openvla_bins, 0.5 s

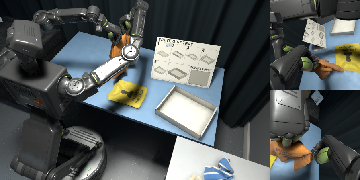R -62 -374 1286, -1 64 77, -83 -44 35, 0, tips 15 35 124, 21 49 125, 2 47 125, -13 47 122, -28 49 109. L -119 -284 1212, -2 62 78, -98 15 -14, 0, tips 14 -40 125, 21 -50 126, 4 -50 125, -13 -47 122, -27 -49 110. Base. Camera 1892, 1 -63 -78

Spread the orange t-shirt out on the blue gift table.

144 132 126 128 128 128 0 128 128 128 128 128 128 128 128 128 128 128 128 128 128 128 144 132 126 128 128 128 0 128 128 128 128 128 128 128 128 128 128 128 128 128 128 128 128 128 128
